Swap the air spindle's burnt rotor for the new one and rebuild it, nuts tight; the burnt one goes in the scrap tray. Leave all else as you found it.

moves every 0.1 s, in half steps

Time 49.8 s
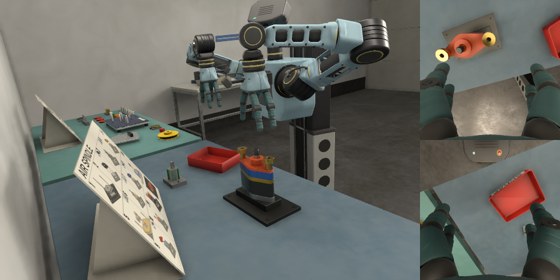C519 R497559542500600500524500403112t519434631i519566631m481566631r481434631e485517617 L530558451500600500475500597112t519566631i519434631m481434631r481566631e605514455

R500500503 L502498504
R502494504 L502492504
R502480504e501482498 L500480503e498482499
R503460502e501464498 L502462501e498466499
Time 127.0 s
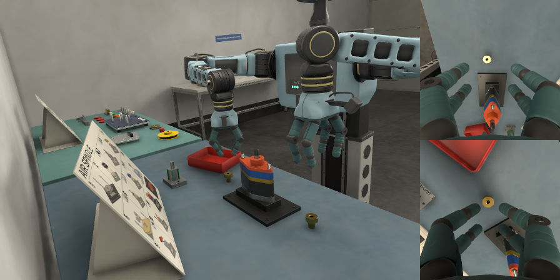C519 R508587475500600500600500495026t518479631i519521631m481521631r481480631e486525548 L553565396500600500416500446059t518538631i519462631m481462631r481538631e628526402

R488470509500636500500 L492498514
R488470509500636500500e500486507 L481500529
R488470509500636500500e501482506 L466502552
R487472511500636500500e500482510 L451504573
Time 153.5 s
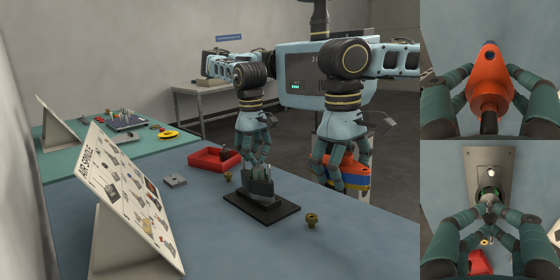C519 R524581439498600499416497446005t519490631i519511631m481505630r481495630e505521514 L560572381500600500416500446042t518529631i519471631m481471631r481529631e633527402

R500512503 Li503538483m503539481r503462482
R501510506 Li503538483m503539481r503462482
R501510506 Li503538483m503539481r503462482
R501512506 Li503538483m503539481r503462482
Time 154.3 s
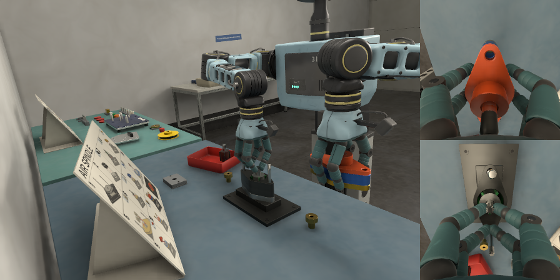C519 R524586439498600499416497446005t519490631i519511631m481505630r481495630e504523513 L560572381500600500416500446042t518529631i519471631m481471631r481529631e633527402

R501510506 Li503538483m503539481r503462482
R501512506 Li503538483m503539481r503462482
Li503538483m503539481r503462482
R501496506 Li503538483m503539481r503462482
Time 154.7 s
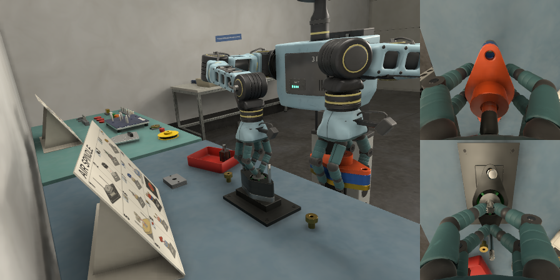C519 R524588439498600498416497446005t519490631i519511631m481505630r481495630e504524513 L560572382500600500416500446042t518529631i519471631m481471631r481529631e633527402

Li503538483m503539481r503462482
R500496503 Li503538483m503539481r503462482
Li503538483m503539481r503462482
Li503538483m503539481r503462482
Li503538483m503539481r503462482
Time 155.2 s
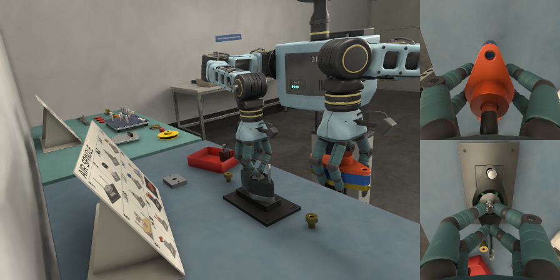C519 R524588439498600499416497446005t519490631i519511631m481505630r481495630e504524513 L560572382500600500416500446042t518529631i519471631m481470631r481529631e633527402

Rt500515493i500475486m500480488r500521488 Li503538483m503539481r503462482
R502498504501500498500t500507497i500487495m500490495r500510495 Li503538483m503539481r503462482
Rt500499500i500501500m500501500r500499500 Li503538483m503539481r503462482
Rt500498500i500502500m500502500r500498500 Li503538483m503539481r503462482
Rt500496500i500504500m500504500r500496500 Li503538483m503539481r503462482
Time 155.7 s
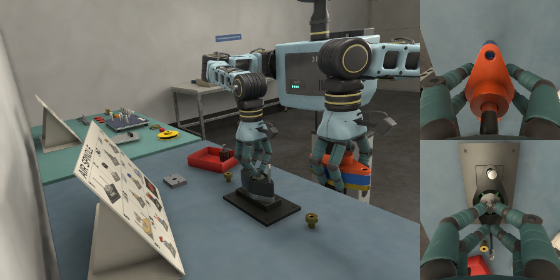C519 R524588439498600499416498446008t519489631i519513632m481507630r481493630e505525513 L560572382500600500416500446042t518529631i519471631m481470631r481529631e633527402

Rt500489500i500509499m500512500r500488500 Li503538483m503539481r503462482
Rt500491500i500510499m500512500r500488500 Li503538483m503539481r503462482
Rt500495500i500506499r500490500 Li503538483m503539481r503462482
Ri500502500m500505501 Li503538483m502539481r503462482
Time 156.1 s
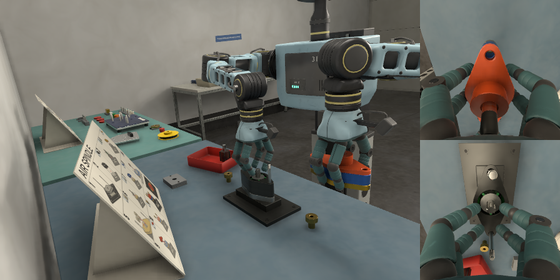C519 R524588439498600499416498446026t519479631i519521631m481517630r481483631e505525513 L560572382500600500416500446042t518529631i519471631m481470631r481529631e633527402

R499488504i500499500 Li503538483m502539481r503462482
R501468506t500498500i500501500m500503500r500497500 Li503538483m502539481r503462482
R498440509499496502500t500493500i500506500m500508500r500492500 Li503538483m502539481r503462482
R497414518500490500500 Li503538483m502539481r503462482
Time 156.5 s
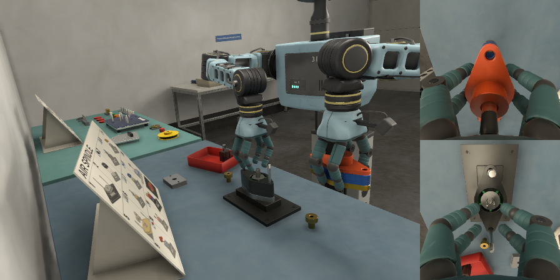C519 R524583439498600499416498446031t519477631i519523631m481522631r481477631e504523514 L560572381500600500416500446042t518529631i519471631m481470631r481529631e633527402

R492416524500462500500 Li503538483m502539481r503462482
R491440528500422500500e485476524 Li503538483m502539481r503462482
R491466533500388500500e481488526 Li503538483m502539481r503462482
R488484536501372498500e479498525 Li503538483m502539481r503462482
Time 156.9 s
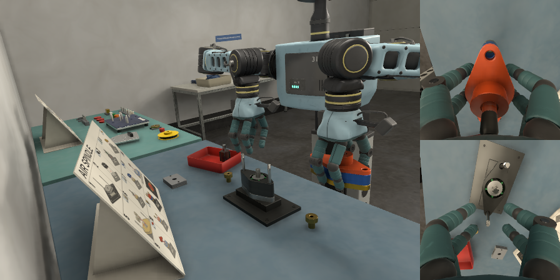C519 R523573442498600498434497425039t519472631i519528631m481528631r481472631e502518518 L560572382500600500416500446042t518529631i519471631m481470631r481529631e633527402

R488490541503366500500 Li503538483m502539481r503462482
R485496544503364500500 Li503538483m502539481r503462482
R486498547502364501500 Li503538483m502539481r503462482
R486498547502364501500e477508535 Li503538483m502539481r503462482
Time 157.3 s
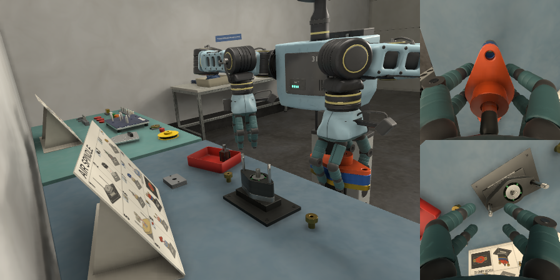C519 R520572449500600498515498401040t519472631i519528631m481528631r481472631e497519523 L560572382500600500416500446042t518529631i519471631m481470631r481529631e633527402

R486498547502364501500e479510532 Li503538483m502539481r503462482
R484498545503364500500e481508533 Li503538483m502539481r503462482
R484500545503364500500e482510531 L495494514i503538483m502539481r503462482
R485500544503364500500e482508534 L486494529i503538483m502539481r503462482
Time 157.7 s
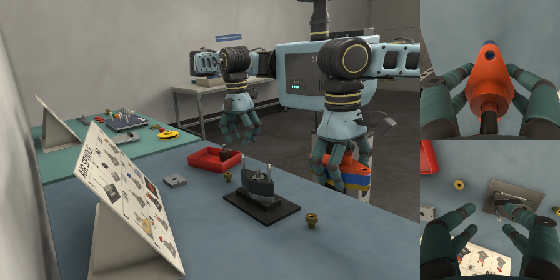C519 R518571456501600499581499441040t519472631i519528631m481528631r481472631e493521530 L559572382500600500416500446042t518529631i519471631m481471631r481529631e633528402

R488502543502364501500e483512533 L468494556i503538483m502539481r503462482
R488504543502364501500e486510529 L451494583i503538483m502539481r503462482
R488506541502364501500e487512528 L436494604i503538483m502539481r503462482
R487508538500362500500e489508524 L429494617i503538483m502539481r503462482
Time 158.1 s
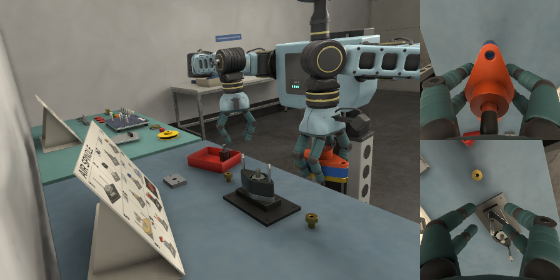C519 R515572463501600500599499516040t519472631i519528631m481528631r481472631e490522535 L552572393500600500416500446042t518529631i519471631m481471631r481529631e628527402

R489510534500362500500 L425494621i503538484m502539481r503462483
R491512533500364500500 L426496624i503538484m502539481r503462483
R491518533499370502500 L426494624i503538483m502539481r503462482
R491528536499380502500 L426496624i503538483m502539481r503462482
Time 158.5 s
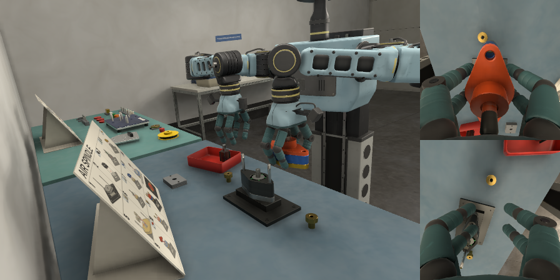C519 R513574468500600500558500581040t519472631i519528631m481528631r481472631e488525540 L539572413501600499416500446042t518529631i519471631m481471631r481529631e614527403

R490554537500410500500 L428496618i503538483m502539481r503462482
R488586536500448500500e492534531 L434498610i503538484m502539481r503462483
R491598528 L449506586i503538484m502539481r503462483
R497586518 L467518558i503538483m502539481r503462482
